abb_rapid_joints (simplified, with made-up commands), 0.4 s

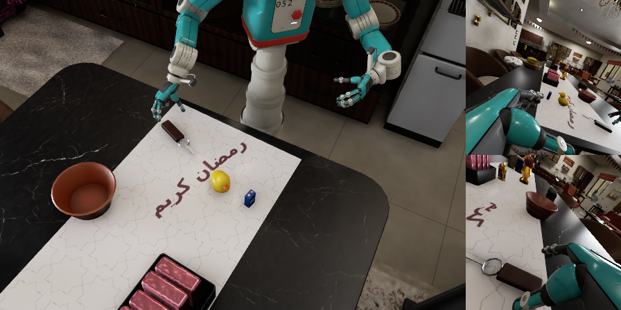R joints -41 15 36 124 8 -55 78, 156 -354 840, 41 6 -91, 16 -99 0, 63, tips 10 -7 82, 16 68 83, 4 68 83, -6 26 44, -14 26 40. L joints 8 28 -8 99 102 -65 5, 287 77 935, -34 -91 -25, -93 36 -3, 63, tips 10 8 81, 14 -69 82, 3 -70 83, -8 -70 80, -19 -69 68. Torso joints 387. Camera 976 -465 1758, -56 20 -81, 31 95 2
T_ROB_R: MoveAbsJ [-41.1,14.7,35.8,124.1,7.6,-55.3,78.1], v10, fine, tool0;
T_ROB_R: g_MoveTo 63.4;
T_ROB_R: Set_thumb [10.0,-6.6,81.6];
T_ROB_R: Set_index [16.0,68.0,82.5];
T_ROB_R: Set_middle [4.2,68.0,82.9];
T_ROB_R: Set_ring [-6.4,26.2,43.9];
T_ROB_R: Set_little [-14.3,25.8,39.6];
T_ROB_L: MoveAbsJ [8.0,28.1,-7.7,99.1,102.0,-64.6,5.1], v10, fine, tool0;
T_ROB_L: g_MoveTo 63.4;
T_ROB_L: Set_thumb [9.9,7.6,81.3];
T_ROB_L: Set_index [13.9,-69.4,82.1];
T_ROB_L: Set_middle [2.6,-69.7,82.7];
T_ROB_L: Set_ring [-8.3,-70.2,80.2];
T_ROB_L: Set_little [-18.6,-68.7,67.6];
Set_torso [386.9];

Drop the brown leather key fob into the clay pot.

T_ROB_R: MoveAbsJ [-35.9,14.8,30.0,113.4,1.4,-48.6,80.7], v150, fine, tool0;
T_ROB_R: g_MoveTo 47.6;
T_ROB_R: Set_thumb [10.1,2.7,82.3];
T_ROB_R: Set_index [15.9,59.9,83.1];
T_ROB_R: Set_middle [4.2,59.0,82.9];
T_ROB_R: Set_ring [-6.6,26.3,44.5];
T_ROB_R: Set_little [-14.2,25.8,39.5];
